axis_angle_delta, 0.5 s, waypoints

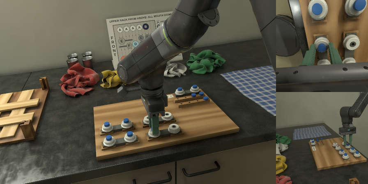R 501 320 918, 0 0 -100, 97 22 0, 30. Base. Camera -99 319 1375, 88 6 -48, 3 -100 -8

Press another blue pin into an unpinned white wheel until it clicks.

position: 4.1 -3.0 1.9
base: 0.0 0.0 0.0
